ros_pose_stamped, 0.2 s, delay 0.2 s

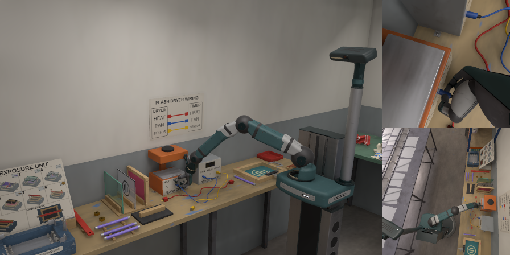R 436 -604 48, 71 -46 -54, -59 4 -81, 1, tips 17 35 106, 18 56 108, 6 45 63. Base. Camera 1498 1037 936, -56 -79 -26, -81 58 1
pose: {position: {x: 0.4362, y: -0.6044, z: 0.0484}, orientation: {x: -0.527, y: 0.701, z: -0.451, w: 0.164}}
gripper: {position: 0.0009}
thumb: {thumb_x: 0.0173, thumb_y: 0.0347, thumb_z: 0.1059}
index: {index_x: 0.0185, index_y: 0.0564, index_z: 0.1079}
middle: {middle_x: 0.0064, middle_y: 0.0448, middle_z: 0.0628}
base: {forward: 0.0000, left: 0.0000, turn_left: 0.000}

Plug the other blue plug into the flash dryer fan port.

pose: {position: {x: 0.4360, y: -0.6029, z: 0.0495}, orientation: {x: -0.527, y: 0.701, z: -0.451, w: 0.165}}
gripper: {position: 0.0129}
thumb: {thumb_x: 0.0171, thumb_y: 0.0253, thumb_z: 0.1071}
index: {index_x: 0.0174, index_y: 0.0670, index_z: 0.1072}
middle: {middle_x: 0.0064, middle_y: 0.0438, middle_z: 0.0678}
base: {forward: 0.0000, left: 0.0000, turn_left: -0.001}
